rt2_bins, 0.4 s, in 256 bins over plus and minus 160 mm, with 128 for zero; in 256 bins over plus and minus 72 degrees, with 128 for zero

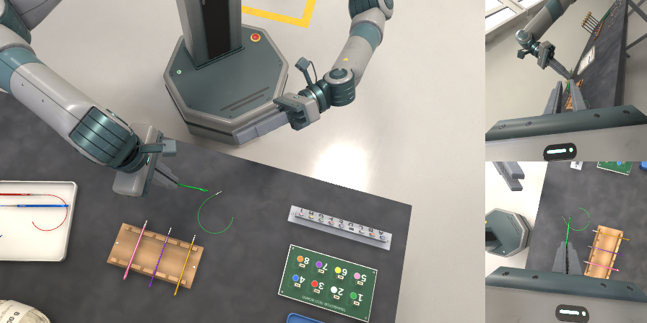R 653 -441 984, 10 22 -97, 78 -62 -6, 3. L 638 -263 1007, 0 -100 0, -67 0 -74, 19. Camera 947 -422 1775, -31 17 -94, 48 88 0

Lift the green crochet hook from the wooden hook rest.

0 120 160 144 138 117 171 255 128 128 128 128 128 128 217
